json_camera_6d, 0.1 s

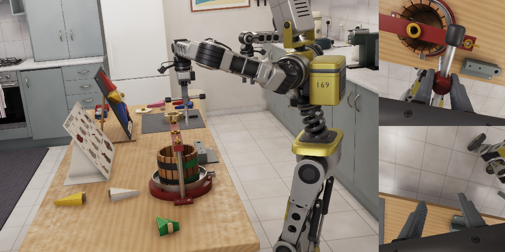R 288 -220 2287, 8 95 29, 52 21 -83, 52. L -16 -103 1844, 8 95 29, -9 -29 95, 26. Base. Camera 776, -8 -95 -29
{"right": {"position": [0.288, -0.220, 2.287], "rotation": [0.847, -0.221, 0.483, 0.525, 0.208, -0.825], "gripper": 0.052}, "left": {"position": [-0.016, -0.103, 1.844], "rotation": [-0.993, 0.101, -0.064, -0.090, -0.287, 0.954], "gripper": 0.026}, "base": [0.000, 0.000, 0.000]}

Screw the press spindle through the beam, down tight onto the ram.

{"right": {"position": [0.288, -0.220, 2.287], "rotation": [0.848, -0.221, 0.482, 0.524, 0.209, -0.826], "gripper": 0.052}, "left": {"position": [-0.043, -0.112, 1.793], "rotation": [-0.993, 0.102, -0.064, -0.091, -0.284, 0.955], "gripper": 0.000}, "base": [0.000, 0.000, 0.000]}
